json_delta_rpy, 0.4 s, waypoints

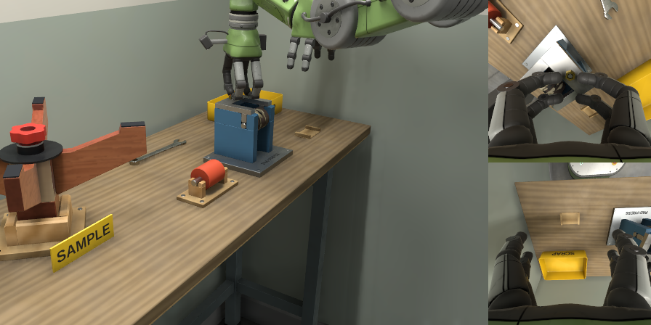R 441 -233 186, 0 0 -100, 3 100 0, 126, tips 18 -74 147, 18 74 147, -18 74 147, -18 -74 147. L 511 -27 127, 0 0 -100, 72 -69 0, 19, tips 19 17 130, 18 -18 130, -18 -17 130, -18 17 131. Base. Camera -32 922 447, 45 -80 -39, -87 -50 3

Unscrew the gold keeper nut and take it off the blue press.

{"right": {"position": {"x": 0.1, "y": 0.0, "z": 0.0}}, "left": {"position": {"x": -5.1, "y": 14.9, "z": -0.3}, "rotation": {"roll": 0.0, "pitch": 0.1, "yaw": -52.7}, "thumb": {"thumb_x": 0.0, "thumb_y": 0.7, "thumb_z": 0.0}, "index": {"index_x": 0.0, "index_y": 0.0, "index_z": -0.2}, "middle": {"middle_x": 0.0, "middle_y": 0.2, "middle_z": 0.2}, "ring": {"ring_x": 0.0, "ring_y": 0.3, "ring_z": 0.1}}}
